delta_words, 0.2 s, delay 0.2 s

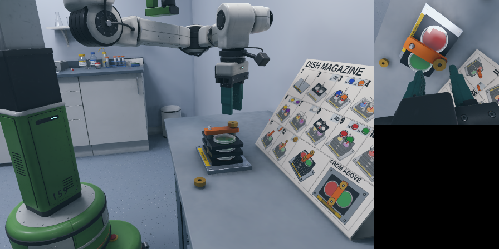R 115 181 677, 0 100 0, 61 0 79, 44. Base. Camera 333, -1 31 95, 100 4 0

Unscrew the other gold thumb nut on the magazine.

R right 3 down 3 away 5 cw 5 B500500500
